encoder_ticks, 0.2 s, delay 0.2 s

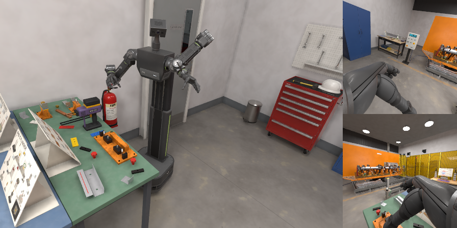R joints 8 34 -11 139 52 -56 41, 430 -77 396, 14 76 -64, 91 16 39, 81, tips 13 -10 103, 18 89 104, 3 89 105, -11 90 102, -24 88 86. L joints 11 142 -18 141 -115 77 12, 363 482 515, 70 37 -61, 49 -87 2, 81, tips 13 10 103, 18 -89 104, 3 -89 105, -11 -90 102, -24 -88 86. Torso joints 931. Base. Camera 1514 952 1009, -78 -40 -49, -50 86 10
2143,2440,1923,3630,2641,1415,2513,81,13,-10,103,18,89,104,3,89,105,-11,90,102,-24,88,86,2177,3666,1838,3655,743,2920,2182,81,13,10,103,18,-89,104,3,-89,105,-11,-90,102,-24,-88,86,931,0,0,2048

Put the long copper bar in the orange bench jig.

2144,2439,1921,3629,2639,1414,2514,81,13,-10,103,18,89,104,3,89,105,-11,90,102,-24,88,86,2175,3665,1837,3653,743,2920,2181,81,13,10,103,18,-89,104,3,-89,105,-11,-90,102,-24,-88,86,931,-2,-86,2182
